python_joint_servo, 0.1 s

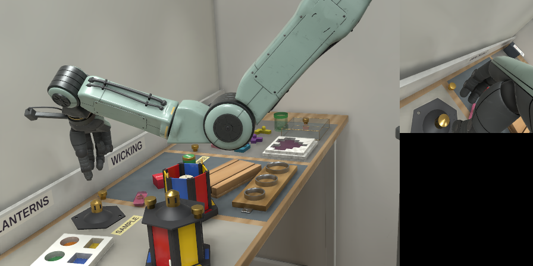R joints -46 35 75 -38 -103 73, 607 365 135, 0 -1 -100, 78 -62 1, 43, tips 19 25 149, 31 87 150, 8 87 150, -13 48 80. Torso joints 694. Base. Camera -517 787 562, 80 -53 -29, -57 -82 -8
arm.servo_j([-0.797, 0.615, 1.316, -0.669, -1.799, 1.268])
arm.gripper.move(0.043)
arm.move_thumb(0.019, 0.025, 0.149)
arm.move_index(0.031, 0.087, 0.150)
arm.move_middle(0.008, 0.087, 0.150)
arm.move_ring(-0.013, 0.048, 0.080)
torso.move(0.694)
base.move(0.000, 0.000, 0.000)

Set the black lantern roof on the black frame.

arm.servo_j([-0.797, 0.597, 1.254, -0.650, -1.733, 1.317])
arm.move_thumb(0.019, 0.024, 0.149)
